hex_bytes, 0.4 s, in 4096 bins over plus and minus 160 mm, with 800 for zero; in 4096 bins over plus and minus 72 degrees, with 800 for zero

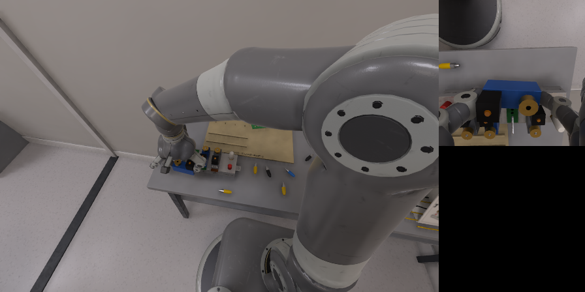R -129 589 320, -1 100 1, -97 -1 26, 74, tips 0 -50 176, 30 106 172, 0 47 178, -30 96 176. Camera 731, 0 83 56, 100 0 0

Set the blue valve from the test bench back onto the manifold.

6AC81C770807800AFA9BE800800800800800800800800800800800800
